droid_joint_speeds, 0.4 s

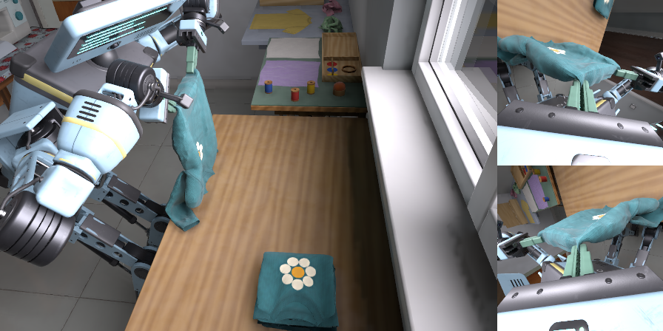R joints 139 63 -69 131 132 -66 76, 337 -118 337, 1 72 -69, 0 -69 -72, 4. L joints 135 54 -64 130 -54 65 -97, 338 78 340, 0 -72 -69, -2 -69 72, 4. Torso joints 323. Base. Camera 664 -889 798, -15 76 -63, 99 14 -6

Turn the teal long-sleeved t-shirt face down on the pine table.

[0.04, 0.03, 0.03, 0.07, 0.02, 0.01, 0.06, 0.99, 0.04, 0.02, 0.03, 0.07, 0.01, -0.02, 0.06, 0.99, 0.000, 0.152, -0.009, 0.000]
